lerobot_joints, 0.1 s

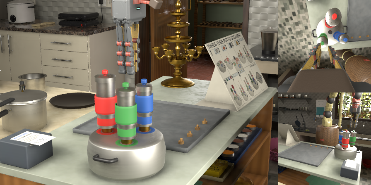R joints -46 23 21 70 0 66 46, 494 488 318, 0 0 -100, 1 -100 0, 27. Torso joints 307. Base. Camera -153 1505 571, 50 -82 -26, -85 -52 -1
{"j1.pos": -46.4, "j2.pos": 22.6, "j3.pos": 20.7, "j4.pos": 70.5, "j5.pos": 0.1, "j6.pos": 66.0, "j7.pos": 45.9, "grip.pos": 20, "t1.pos": 307.5, "forward.pos": 0.0, "left.pos": 0.0, "turn_left.pos": 0.0}

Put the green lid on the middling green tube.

{"j1.pos": -46.5, "j2.pos": 16.2, "j3.pos": 21.6, "j4.pos": 76.0, "j5.pos": 0.0, "j6.pos": 66.5, "j7.pos": 46.0, "grip.pos": 51, "t1.pos": 307.5, "forward.pos": 0.0, "left.pos": 0.0, "turn_left.pos": 0.0}
